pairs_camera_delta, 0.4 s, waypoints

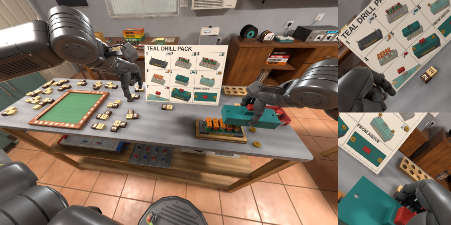R 297 5 427, 4 69 73, 14 -72 68, 64, tips 15 4 124, 21 83 125, 5 83 125, -12 83 122, -27 88 110. L -126 -79 421, 4 69 73, -31 70 -65, 39, tips 15 -9 124, 15 -83 125, 7 -43 74, -10 -40 66, -22 -39 60. Base. Head 18 40. Camera 418, -4 -68 -73

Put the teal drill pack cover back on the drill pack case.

R: position x=-67 y=-3 z=+8 rotation rx=-0.2 ry=-2.0 rz=-1.4 grip=-15 thumb thumb_x=+0 thumb_y=+31 thumb_z=-3 index index_x=+0 index_y=-16 index_z=-2 middle middle_x=-1 middle_y=-10 middle_z=-1 ring ring_x=+1 ring_y=-5 ring_z=-1 little little_x=+0 little_y=+1 little_z=+0 | L: position x=-1 y=+0 z=+0 grip=+1 thumb thumb_x=+0 thumb_y=+0 thumb_z=+0 index index_x=+0 index_y=+1 index_z=+0 middle middle_x=+0 middle_y=+0 middle_z=+0 ring ring_x=+0 ring_y=+0 ring_z=+0 little little_x=+0 little_y=+0 little_z=+0 | base forward=+0 left=+0 turn_left=+0.0
